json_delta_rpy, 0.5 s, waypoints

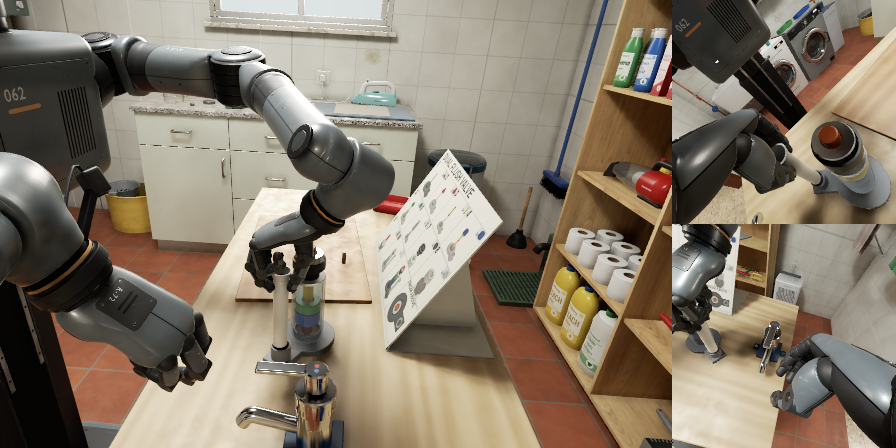R 409 -280 189, -16 36 -92, 97 -12 -21, 22, tips 17 28 124, 25 66 125, 6 66 125, -13 40 67. L 491 -72 160, -3 2 -100, 99 -15 -3, 15, tips 16 -30 123, 25 -62 125, 6 -61 123, -14 -43 56. Base. Camera 601 -622 520, -5 91 -42, 100 8 5

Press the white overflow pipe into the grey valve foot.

{"right": {"position": {"x": -0.1, "y": 0.6, "z": 0.3}, "thumb": {"thumb_x": 0.1, "thumb_y": 0.3, "thumb_z": 0.5}, "index": {"index_x": 0.4, "index_y": 0.9, "index_z": 0.1}, "middle": {"middle_x": 0.0, "middle_y": 0.5, "middle_z": 0.4}, "ring": {"ring_x": -0.2, "ring_y": 0.0, "ring_z": 0.1}}, "left": {"position": {"x": 0.0, "y": 0.4, "z": -13.4}, "rotation": {"roll": -0.1, "pitch": -0.1, "yaw": 0.0}, "grip": 0.00, "thumb": {"thumb_x": 3.0, "thumb_y": -18.0, "thumb_z": -6.0}, "index": {"index_x": -1.0, "index_y": 10.7, "index_z": -3.7}, "middle": {"middle_x": 0.0, "middle_y": 5.8, "middle_z": -2.6}, "ring": {"ring_x": 0.2, "ring_y": 0.6, "ring_z": 0.6}}}
